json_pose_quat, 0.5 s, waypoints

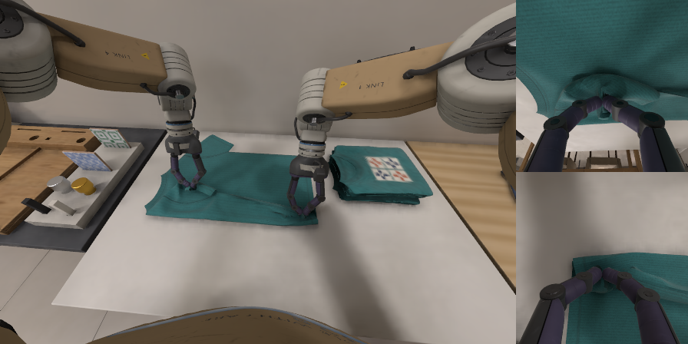R 341 -94 35, -52 0 -85, -1 100 0, 0, tips 0 -8 146, 0 8 147. L 398 229 40, -37 0 -93, 0 -100 0, 0, tips 0 9 146, 0 -7 146. Base. Head 5 49. Camera 113 7 445, 65 5 -76, 8 -100 0
{"right": {"position": [0.341, -0.094, 0.035], "rotation": [0.270, 0.003, -0.963, -0.001], "gripper": 0.000, "thumb": [0.000, -0.008, 0.146], "index": [0.000, 0.008, 0.147]}, "left": {"position": [0.398, 0.229, 0.040], "rotation": [0.000, -0.982, 0.001, 0.187], "gripper": 0.000, "thumb": [0.000, 0.009, 0.146], "index": [0.000, -0.007, 0.146]}, "base": [0.000, 0.000, 0.000], "head": [0.081, 0.862]}

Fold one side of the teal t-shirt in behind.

{"right": {"position": [0.331, -0.095, 0.033], "thumb": [0.000, 0.020, 0.130], "index": [0.000, -0.031, 0.120]}, "left": {"position": [0.387, 0.229, 0.039], "rotation": [0.000, -0.982, 0.001, 0.188], "thumb": [0.000, -0.019, 0.129], "index": [0.000, 0.031, 0.120]}}
